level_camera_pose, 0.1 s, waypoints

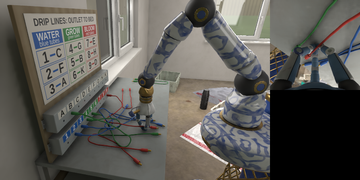R 52 512 706, 0 100 0, -23 0 97, 0, tips 0 -6 147, 5 3 148, -5 3 149. Base. Camera 529, 0 40 92, 100 0 0
R513628427500600500477500597000t500500500i500500500m500500500 B500500500

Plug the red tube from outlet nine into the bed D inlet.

R513627426500600500475500597000t500497496i498499493m502499492 B500501500
